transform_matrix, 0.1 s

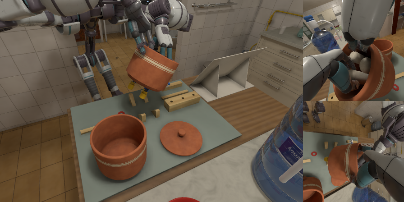R 744 -129 383, 62 -27 -74, -21 85 -49, 2, tips 23 49 152, 30 72 153, 6 72 157. L 725 -30 286, 0 -23 -97, -96 27 -6, 39, tips 21 -29 153, 31 -87 154, 4 -91 155. Base. Camera 1229 -544 656, -56 53 -64, 68 74 2
right matrix: -0.756 -0.211 0.619 0.744 -0.459 0.846 -0.271 -0.129 -0.467 -0.489 -0.737 0.383; gripper: 0.002; thumb: 0.023 0.049 0.152; index: 0.030 0.072 0.153; middle: 0.006 0.072 0.157
left matrix: -0.273 -0.962 -0.004 0.725 -0.936 0.267 -0.230 -0.030 0.223 -0.059 -0.973 0.286; gripper: 0.039; thumb: 0.021 -0.029 0.153; index: 0.031 -0.087 0.154; middle: 0.004 -0.091 0.155
base: 0.000 0.000 0.000

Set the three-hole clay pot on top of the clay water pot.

right matrix: -0.750 -0.158 0.643 0.745 -0.363 0.910 -0.199 -0.137 -0.554 -0.382 -0.740 0.401; gripper: 0.000; thumb: 0.026 0.075 0.140; index: 0.030 0.058 0.147; middle: 0.007 0.054 0.148
left matrix: -0.311 -0.950 0.021 0.733 -0.946 0.308 -0.102 -0.026 0.090 -0.052 -0.995 0.313; gripper: 0.024; thumb: 0.026 -0.060 0.143; index: 0.030 -0.069 0.149; middle: 0.005 -0.078 0.151
